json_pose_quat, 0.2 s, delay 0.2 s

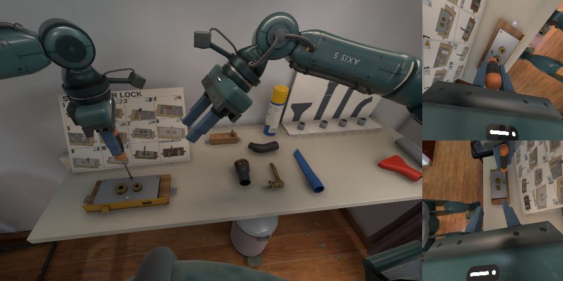R 399 -53 224, 0 69 -72, 100 0 0, 43. L 454 115 164, 0 0 -100, -99 -12 0, 25. Base. Head -14 41. Camera 110 -21 441, 73 -19 -66, -25 -97 0
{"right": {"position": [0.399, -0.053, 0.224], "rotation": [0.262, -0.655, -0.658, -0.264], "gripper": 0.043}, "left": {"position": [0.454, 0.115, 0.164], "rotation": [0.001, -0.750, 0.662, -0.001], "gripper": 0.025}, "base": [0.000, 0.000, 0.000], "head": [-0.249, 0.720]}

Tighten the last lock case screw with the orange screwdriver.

{"right": {"position": [0.399, -0.053, 0.223], "rotation": [0.263, -0.655, -0.658, -0.263]}, "left": {"position": [0.456, 0.118, 0.160], "rotation": [0.004, -0.396, 0.918, 0.002], "gripper": 0.000}}
